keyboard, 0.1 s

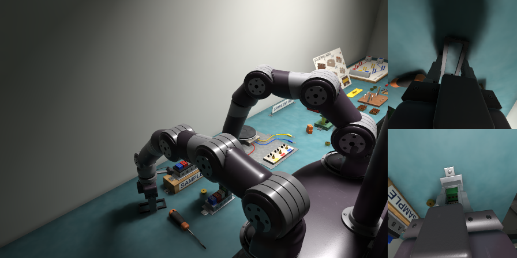R 101 770 843, 0 100 -2, 67 -1 -74, 27. L -196 800 804, 1 100 0, -27 0 96, 48. Base. Camera 817, -2 50 87, 100 4 0

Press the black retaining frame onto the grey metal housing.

R> x27 L> x10
